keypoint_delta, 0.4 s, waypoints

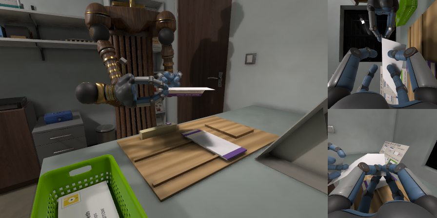R 0 86 588, 100 -2 6, 6 67 -74, 3, tips 0 -11 177, 10 0 176, 1 11 176, -9 1 176. L 30 90 749, 5 -1 -100, -71 70 -4, 50, tips 0 35 179, 35 0 179, 0 -34 178, -34 0 178. Base. Camera 330, -1 26 96, 100 2 0

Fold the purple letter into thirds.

R500500500500503496500497503t501515490i480503487m505481488r526498479 L503504445500501500500501500t500500500i500500500m500500500r500500500 B500500500
